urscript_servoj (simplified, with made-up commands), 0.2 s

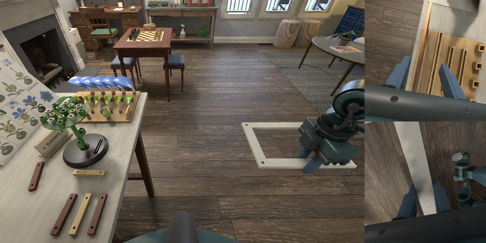R joints 105 74 -111 119 -89 83 -46, 375 -331 145, -1 0 -100, -100 0 1, 26. L joints 97 104 -99 44 -63 71 -65, 227 813 167, 49 4 -87, 1 -100 -4, 52. Torso joints 399. Base. Head 0 42. Camera 113 0 534, 74 0 -67, 0 -100 0
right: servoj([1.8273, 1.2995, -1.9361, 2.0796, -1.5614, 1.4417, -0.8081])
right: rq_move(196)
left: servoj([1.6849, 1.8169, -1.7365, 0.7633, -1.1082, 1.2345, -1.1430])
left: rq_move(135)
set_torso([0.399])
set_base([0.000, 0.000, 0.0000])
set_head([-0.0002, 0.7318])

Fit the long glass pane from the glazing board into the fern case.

right: servoj([1.8303, 1.3051, -1.9340, 2.0881, -1.5682, 1.4397, -0.8041])
right: rq_move(214)
left: servoj([1.7091, 1.7976, -1.8575, 0.7272, -1.0197, 1.1834, -1.1928])
set_base([0.000, 0.000, 0.0001])
set_head([0.0013, 0.7318])
